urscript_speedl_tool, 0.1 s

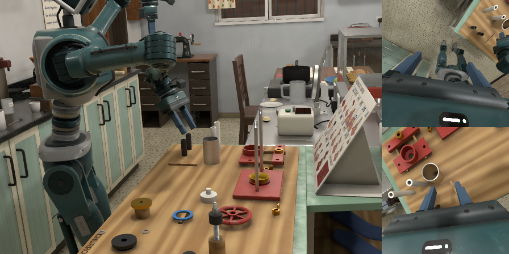R -35 425 1502, 45 86 -25, -53 3 -85, 46. L -156 147 1819, 0 100 0, 13 0 -99, 110. Base. Camera 1442, -2 27 96, 100 6 0

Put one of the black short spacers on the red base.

speedl(in_tool([-0.206, -0.107, -0.063, 0.06, 0.34, -0.24]), a=5) # right
rq_move(148) # right
speedl(in_tool([0.000, 0.000, 0.000, 0.00, 0.00, 0.00]), a=5) # left
rq_move(0) # left
set_base([0.000, 0.000, 0.00])
